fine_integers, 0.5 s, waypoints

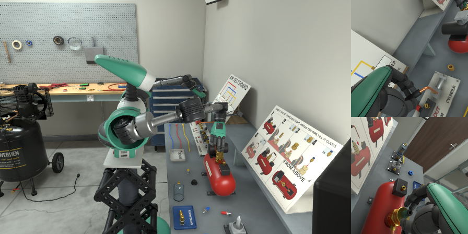R 485 -90 228, 0 0 -100, -28 -96 0, 24, tips 15 28 125, 24 66 125, 7 66 125, -10 40 66, -22 39 59. L 443 351 301, 1 0 -100, -87 50 -1, 8, tips 16 -34 124, 24 -58 126, 6 -58 125, -10 -43 56, -22 -42 51. Base. Camera 184 -1119 818, 6 93 -37, 100 -6 0
48540,-9017,22769,31084,-4377,-17,2367,1543,2753,12458,2354,6593,12517,667,6648,12524,-988,4022,6600,-2154,3943,5947,44250,35143,30148,-15651,27136,-12,830,1582,-3437,12370,2403,-5772,12554,633,-5761,12486,-1010,-4305,5583,-2217,-4219,5064,0,0,0

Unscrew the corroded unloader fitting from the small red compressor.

48524,-9012,22675,22931,-21383,-11,2254,1552,2908,12458,2354,6489,12517,668,6501,12522,-988,4029,6563,-2134,3946,5956,44291,35091,30196,-15651,27138,-21,0,1753,-4687,11969,2257,-5108,12289,544,-5254,12287,-1020,-4321,5570,-2181,-4227,5071,-10,-1,-1
